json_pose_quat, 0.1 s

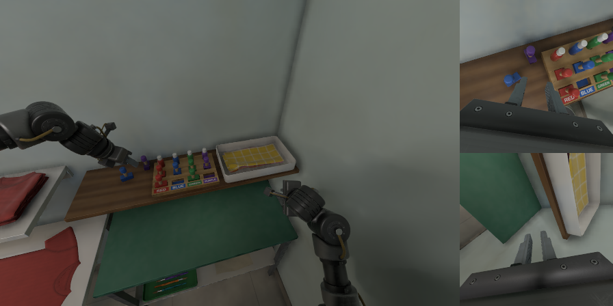R 534 -205 1084, 67 -4 -74, 74 -3 67, 18. L 619 387 1167, 43 -13 -89, -29 -96 0, 38. Base. Head 0 41. Camera 134 0 1645, 75 0 -66, 0 -100 0
{"right": {"position": [0.534, -0.205, 1.084], "rotation": [0.260, 0.676, 0.644, 0.246], "gripper": 0.018}, "left": {"position": [0.619, 0.387, 1.167], "rotation": [0.034, 0.962, -0.140, 0.231], "gripper": 0.038}, "base": [0.000, 0.000, 0.000], "head": [0.001, 0.722]}

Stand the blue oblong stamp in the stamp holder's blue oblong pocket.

{"left": {"position": [0.624, 0.402, 1.167], "rotation": [0.021, 0.968, -0.085, 0.234]}}
